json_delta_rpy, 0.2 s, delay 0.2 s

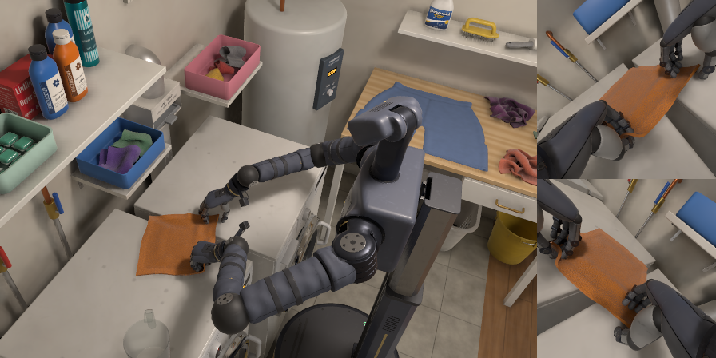R 562 -51 866, 2 9 -100, 91 41 6, 39, tips 15 20 124, 21 74 125, 4 74 125, -12 74 121, -28 76 109. L 523 128 866, 11 -8 -99, -99 9 -12, 0, tips 16 -40 123, 21 -55 125, 4 -56 124, -13 -52 122, -27 -53 110. Base. Camera 105 989 2224, 18 -68 -71, -95 -31 6

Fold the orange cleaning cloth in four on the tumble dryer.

{"right": {"position": {"x": 2.4, "y": 1.0, "z": -0.2}, "rotation": {"roll": 0.1, "pitch": -0.6, "yaw": 0.0}, "grip": 0.27, "thumb": {"thumb_x": -0.5, "thumb_y": 1.5, "thumb_z": -0.4}, "index": {"index_x": 0.0, "index_y": -1.6, "index_z": -0.5}, "middle": {"middle_x": 0.0, "middle_y": -1.4, "middle_z": -0.2}, "ring": {"ring_x": 0.0, "ring_y": -1.8, "ring_z": 0.0}, "little": {"little_x": 0.0, "little_y": -1.7, "little_z": 0.0}}}
